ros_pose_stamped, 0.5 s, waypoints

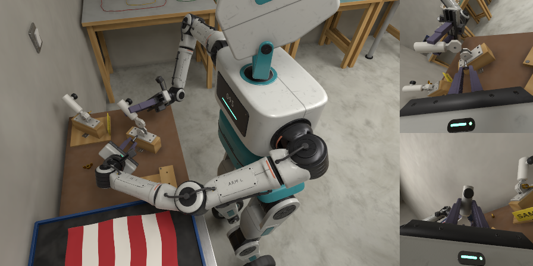R 418 -307 176, 86 44 26, 48 -52 -71, 31. L 445 -224 86, -38 -81 -45, -55 59 -60, 18. Base. Camera 446 542 944, -24 -63 -74, -94 35 0
right_pose: {position: {x: 0.4176, y: -0.3070, z: 0.1762}, orientation: {x: -0.597, y: 0.108, z: -0.634, w: 0.479}}
right_gripper: {position: 0.0312}
left_pose: {position: {x: 0.4454, y: -0.2242, z: 0.0864}, orientation: {x: 0.169, y: -0.833, z: 0.422, w: 0.315}}
left_gripper: {position: 0.0175}
base: {forward: 0.0000, left: 0.0000, turn_left: 0.000}

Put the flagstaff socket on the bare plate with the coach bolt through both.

right_pose: {position: {x: 0.4195, y: -0.3053, z: 0.1676}, orientation: {x: -0.623, y: 0.106, z: -0.622, w: 0.462}}
right_gripper: {position: 0.0000}
left_pose: {position: {x: 0.4455, y: -0.2241, z: 0.0865}, orientation: {x: 0.171, y: -0.833, z: 0.420, w: 0.318}}
left_gripper: {position: 0.0000}
